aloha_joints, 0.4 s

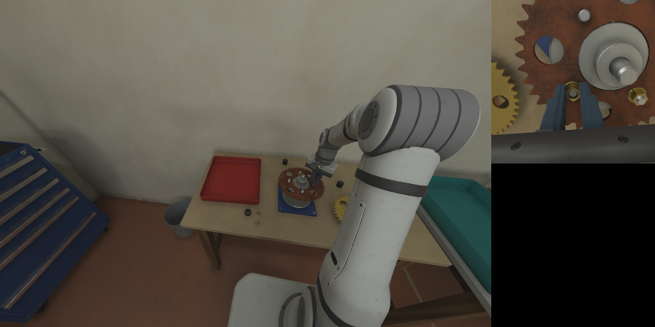R joints 6 23 109 0 48 -156, 551 -55 149, 0 0 -100, 51 86 0, 14. Torso joints 465. Base. Head 10 42. Camera 6 165 703, 73 13 -67, 18 -98 0
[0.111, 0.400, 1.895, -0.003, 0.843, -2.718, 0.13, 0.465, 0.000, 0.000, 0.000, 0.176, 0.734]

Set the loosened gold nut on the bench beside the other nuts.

[0.112, 0.393, 1.893, -0.003, 0.851, -2.833, 0.00, 0.465, 0.000, 0.000, 0.000, 0.174, 0.732]
